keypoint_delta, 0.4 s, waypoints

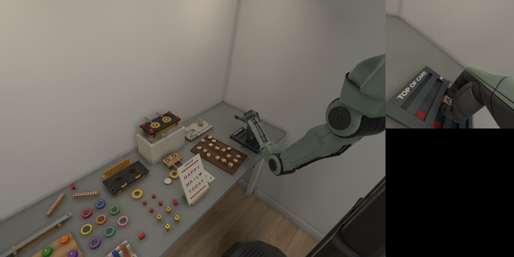R 444 890 1074, 2 100 0, 72 -1 69, 11, tips 20 35 148, 21 77 150, 8 54 77, -13 51 69. Base. Camera 931, 3 62 79, 100 -5 0

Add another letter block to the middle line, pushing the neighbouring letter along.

R478444499497500497503499504t499499500i499501500m499499510r500498510
